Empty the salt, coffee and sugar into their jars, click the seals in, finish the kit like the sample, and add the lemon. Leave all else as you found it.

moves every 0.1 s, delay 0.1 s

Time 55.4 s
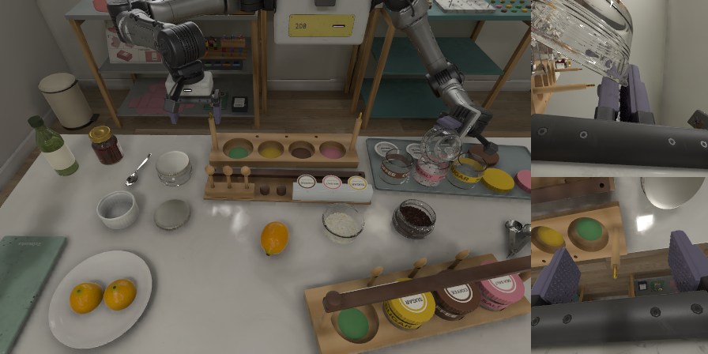C547 R454613402500600500400500500094e406579467 L608620404420470449524405518006e660648507

Le495503500
L500500500
hold
hold
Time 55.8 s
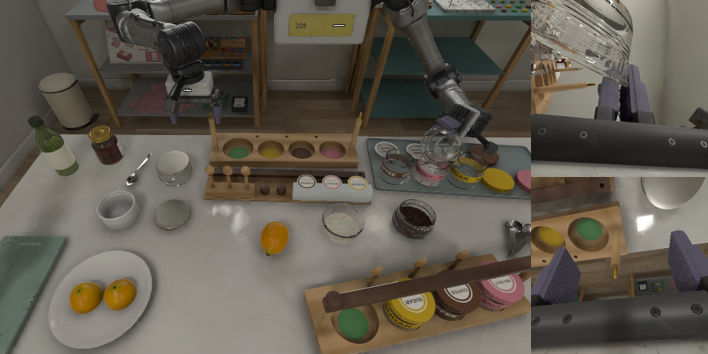C547 R454613402500600500400500500094e406579467 L608621405420470449524405519006e658649508

hold
hold
hold
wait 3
L500494496505500500500
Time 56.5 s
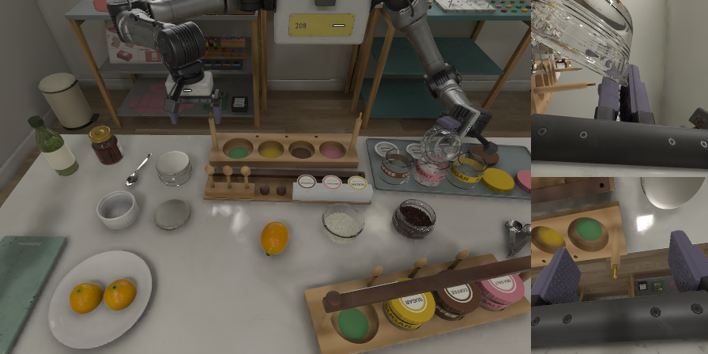C547 R454613402500600500400500500094e406579467 L608621405420470449524405519006e658649508

L500488491511500500500
L500485485519501500500
L499486480525501500500
L499490478527500499500
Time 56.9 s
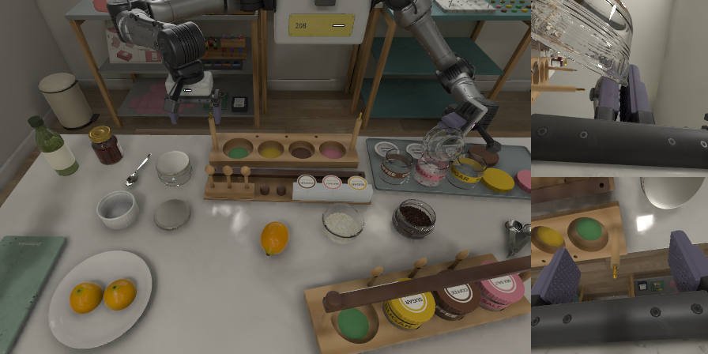C547 R454613402500600500400500500094e406579467 L607616400419481444524403498006e666641504

L500494477528499499500
L500497477529499499500
L501498477529500499500
L502499476529500499500
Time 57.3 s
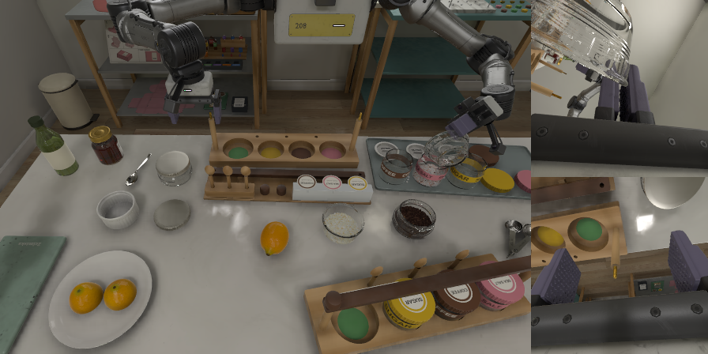C547 R454613402500600500400500500094e406579467 L607614390419507441523412458006e679618492

L501501476529499499500
L500503475528499499500
L499505474528499500500
L500508473528498500500e484486465
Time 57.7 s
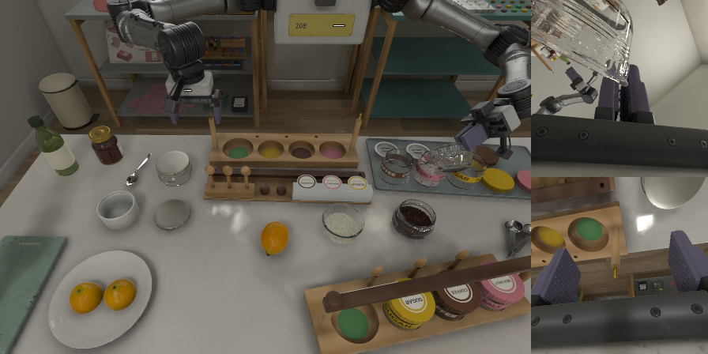C547 R455613402500600500400500500094e406579467 L608615379420531449523438425006e679604479

L502512472528496500500e482487466
L507516471526492501500
L510521471524488503500
L512526473524485504500
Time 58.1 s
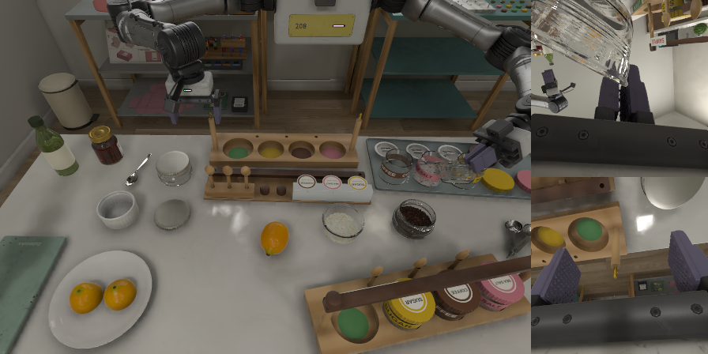C547 R454613402500600500400500500094e406579467 L610621367423549459531472409006e672599465

L513528473523484506500
L513529472522484507500
L513530473522484507500
L513530473522484506500
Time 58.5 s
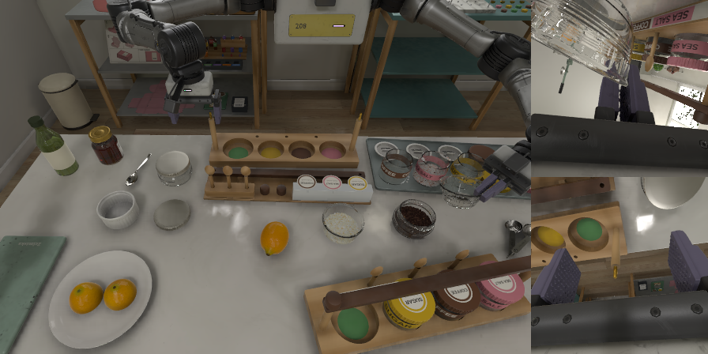C547 R455613402500600500400500500094e406579467 L615633355427556460552508415006e663601455

L512528475520486506500
L507524483514490504500
L504519491508494502500
L503513496504497501500
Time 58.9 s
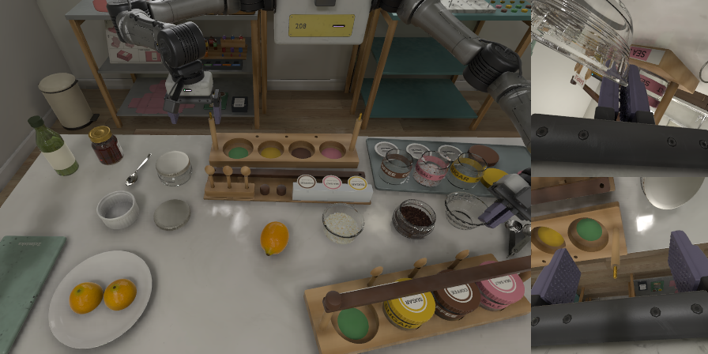C547 R454613402500600500400500500094e406579467 L619644346430560462565532431006e649603445

L501508498
hold
L500501500
hold
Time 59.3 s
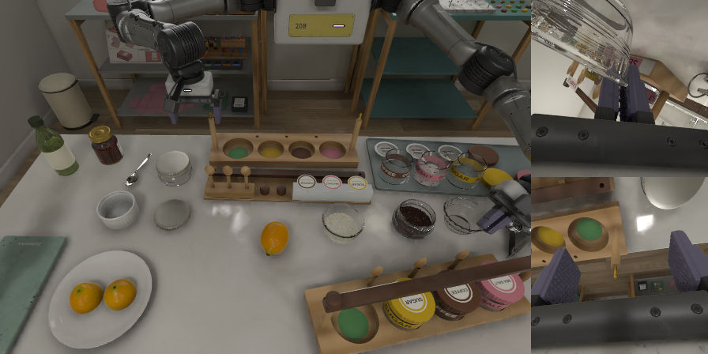C547 R454613402500600500400500500094e406579467 L620647345430561462566534433006e645604443

hold
L500500500500500500520
hold
hold
hold
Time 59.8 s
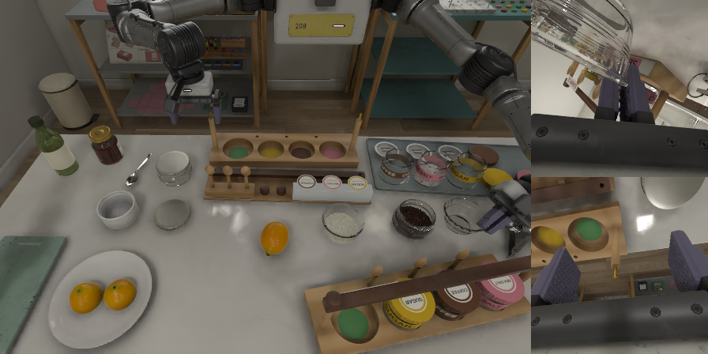C547 R454613402500600500400500500094e406579467 L620647346430561462566534433006e645604443

hold
hold
hold
hold
L501495499
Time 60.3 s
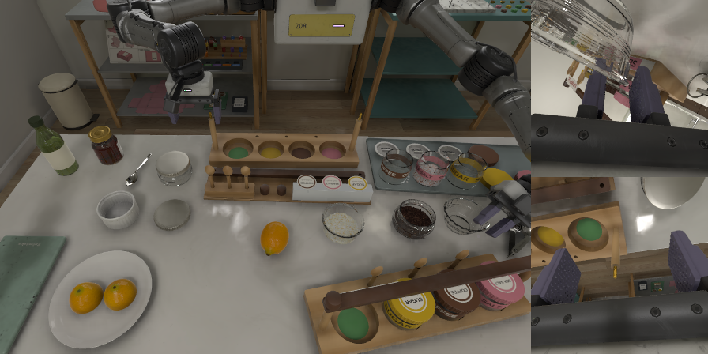C547 R454613402500600500400500500094e406579467 L620647346430561462566534433026e645604443

L502489498
L503482497
L503478496
L502480497
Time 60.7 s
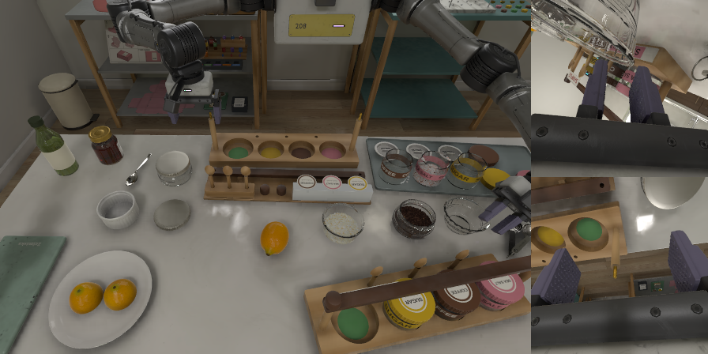C547 R454613402500600500400500500094e406579467 L621642345430561462566534433026e646602443

L501485499
L500492500
hold
L500500500
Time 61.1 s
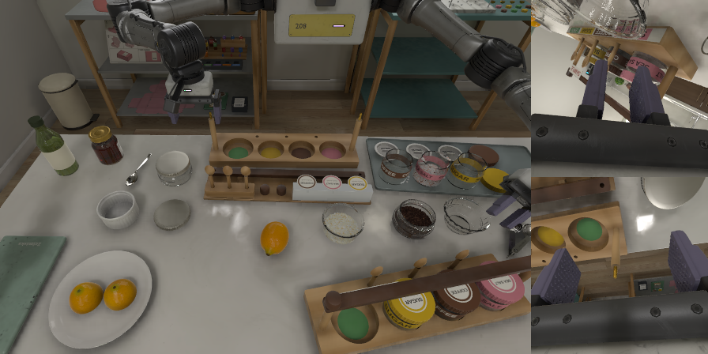C547 R454613402500600500400500500094e406579467 L621636344430561462566534433026e647599442

hold
hold
B500505500
B501510500
B501509500
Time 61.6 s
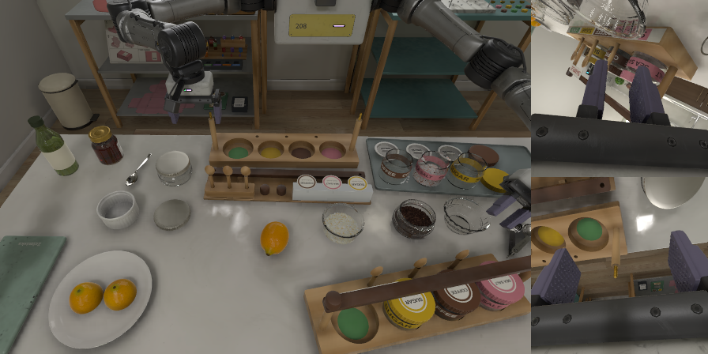C547 R455613402500600500400500500094e407579467 L622637344430560462566534433026e648599442

hold
hold
hold
hold
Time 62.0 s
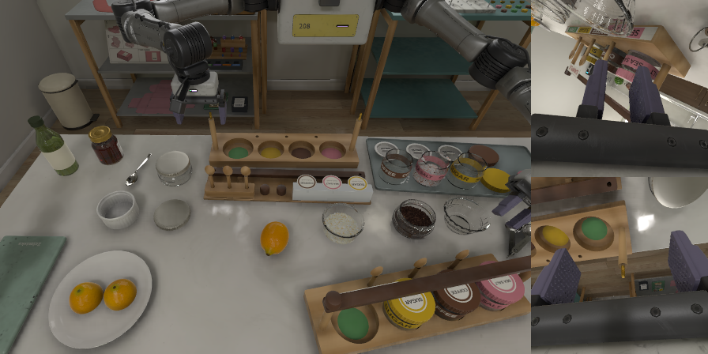C547 R457613402500600500400500500094e409579466 L624637344430561462566534433026e650599442

hold
hold
hold
hold
